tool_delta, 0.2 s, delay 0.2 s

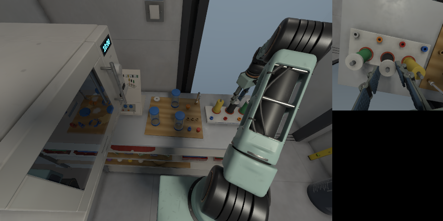R 426 610 553, 0 100 0, -91 0 -41, 44. Base. Camera 761, 0 79 61, 100 0 0

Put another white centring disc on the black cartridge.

R500500500500500500516 B500500500
